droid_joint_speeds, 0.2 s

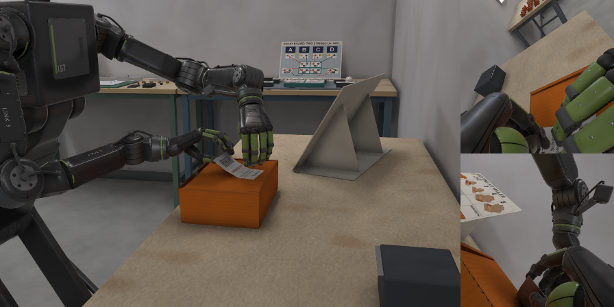R joints 18 21 -63 106 -59 -47 67, 484 23 110, 81 11 -58, 51 39 77, 12, tips 14 48 121, 30 75 127, 5 75 127, -13 78 122, -27 69 109. L joints 61 20 -64 73 80 -58 -31, 558 -1 115, 4 -8 -100, -32 94 -9, 0, tips 15 -58 118, 22 -46 123, 5 -48 124, -13 -51 122, -27 -53 109. Torso joints 463. Base. Camera 808 -1113 434, -25 93 -25, 97 25 -2

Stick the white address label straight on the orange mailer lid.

[0.02, 0.09, -0.02, 0.05, 0.02, -0.01, 0.05, 0.87, 0.000, 0.000, 0.000, 0.000, 0.000, 0.000, 0.000, 0.000, 0.000, 0.000, 0.000, 0.000, 0.000, 0.000, 0.000, 0.01, -0.01, 0.00, 0.00, 0.00, -0.01, 0.01, 1.00, 0.000, 0.000, 0.000, 0.000, 0.000, 0.000, 0.000, 0.000, 0.000, 0.000, 0.000, 0.000, 0.000, 0.000, 0.000, 0.000, 0.000, 0.000, 0.00]
